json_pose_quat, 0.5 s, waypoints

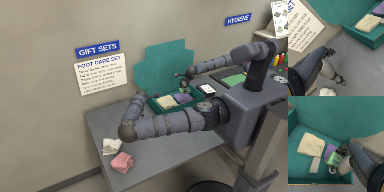R 597 -52 952, -10 3 -99, 95 -28 -11, 43, tips 15 20 124, 21 78 125, 4 78 125, -12 78 121, -28 76 109. L 513 342 963, 0 1 -100, -99 16 0, 96, tips 15 13 123, 21 -106 124, 4 -106 125, -13 -107 121, -27 -101 104. Base. Camera -423 731 1809, 74 -33 -58, -43 -90 -3
{"right": {"position": [0.597, -0.052, 0.952], "rotation": [0.041, -0.800, -0.597, 0.033], "gripper": 0.043, "thumb": [0.015, 0.020, 0.124], "index": [0.021, 0.078, 0.125], "middle": [0.004, 0.078, 0.125], "ring": [-0.012, 0.078, 0.121], "little": [-0.028, 0.076, 0.109]}, "left": {"position": [0.513, 0.342, 0.963], "rotation": [0.003, -0.647, 0.763, 0.002], "gripper": 0.096, "thumb": [0.015, 0.013, 0.123], "index": [0.021, -0.106, 0.124], "middle": [0.004, -0.106, 0.125], "ring": [-0.013, -0.107, 0.121], "little": [-0.027, -0.101, 0.104]}, "base": [0.000, 0.000, 0.000]}

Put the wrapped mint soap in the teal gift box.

{"right": {"position": [0.588, 0.072, 0.929], "rotation": [0.038, -0.719, -0.693, 0.039], "gripper": 0.028, "thumb": [0.015, 0.040, 0.119], "index": [0.021, 0.065, 0.123], "middle": [0.004, 0.072, 0.124], "ring": [-0.012, 0.076, 0.121], "little": [-0.028, 0.074, 0.109]}, "left": {"position": [0.512, 0.342, 0.964], "thumb": [0.015, 0.012, 0.123], "middle": [0.004, -0.107, 0.125], "ring": [-0.013, -0.106, 0.121], "little": [-0.028, -0.105, 0.102]}}
